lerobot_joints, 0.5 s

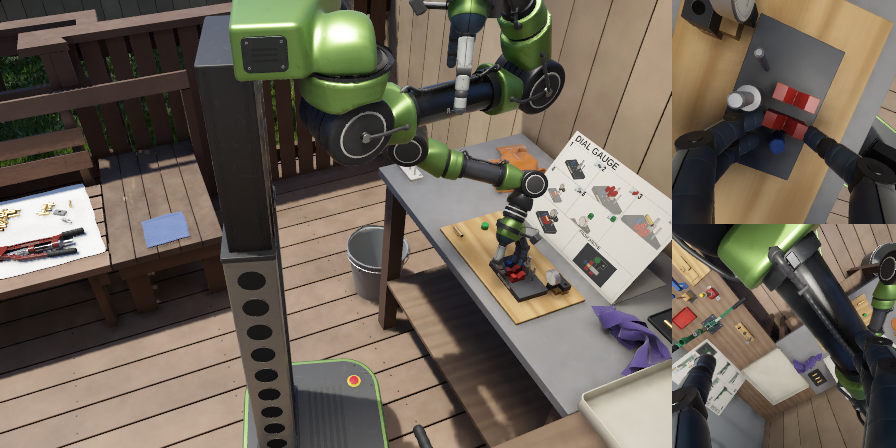R joints -22 81 135 36 114 -31, 264 -213 1601, 2 0 -100, 23 97 0, 126, tips 0 -75 146, 12 74 147, -12 74 147. L joints -11 27 50 36 -101 37, 566 41 901, 11 -20 -97, -85 -53 1, 37, tips 0 25 145, 12 -26 148, -12 -31 147. Torso joints 808. Base. Camera 5 -1002 2017, 6 75 -66, 100 -9 -1
{"right_j1.pos": -21.8, "right_j2.pos": 80.7, "right_j3.pos": 135.4, "right_j4.pos": 35.6, "right_j5.pos": 114.3, "right_j6.pos": -30.6, "right_grip.pos": 100, "right_thumb_x.pos": 0.0, "right_thumb_y.pos": -74.8, "right_thumb_z.pos": 145.6, "right_index_x.pos": 11.5, "right_index_y.pos": 73.6, "right_index_z.pos": 146.7, "right_middle_x.pos": -11.5, "right_middle_y.pos": 73.6, "right_middle_z.pos": 146.7, "left_j1.pos": -10.7, "left_j2.pos": 26.7, "left_j3.pos": 50.4, "left_j4.pos": 35.5, "left_j5.pos": -100.8, "left_j6.pos": 37.1, "left_grip.pos": 29, "left_thumb_x.pos": 0.0, "left_thumb_y.pos": 25.4, "left_thumb_z.pos": 145.0, "left_index_x.pos": 11.5, "left_index_y.pos": -26.0, "left_index_z.pos": 147.7, "left_middle_x.pos": -11.5, "left_middle_y.pos": -30.6, "left_middle_z.pos": 146.6, "t1.pos": 807.5, "forward.pos": 0.0, "left.pos": 0.0, "turn_left.pos": 0.0}

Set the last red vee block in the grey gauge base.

{"right_j1.pos": -21.8, "right_j2.pos": 80.7, "right_j3.pos": 135.4, "right_j4.pos": 35.6, "right_j5.pos": 114.3, "right_j6.pos": -30.6, "right_grip.pos": 100, "right_thumb_x.pos": 0.0, "right_thumb_y.pos": -74.8, "right_thumb_z.pos": 145.6, "right_index_x.pos": 11.5, "right_index_y.pos": 73.6, "right_index_z.pos": 146.8, "right_middle_x.pos": -11.5, "right_middle_y.pos": 73.6, "right_middle_z.pos": 146.8, "left_j1.pos": -10.7, "left_j2.pos": 26.7, "left_j3.pos": 50.4, "left_j4.pos": 35.5, "left_j5.pos": -100.8, "left_j6.pos": 37.1, "left_grip.pos": 29, "left_thumb_x.pos": 0.0, "left_thumb_y.pos": 25.9, "left_thumb_z.pos": 144.3, "left_index_x.pos": 11.5, "left_index_y.pos": -26.9, "left_index_z.pos": 147.7, "left_middle_x.pos": -11.5, "left_middle_y.pos": -30.7, "left_middle_z.pos": 146.5, "t1.pos": 807.5, "forward.pos": 0.0, "left.pos": 0.0, "turn_left.pos": 0.0}
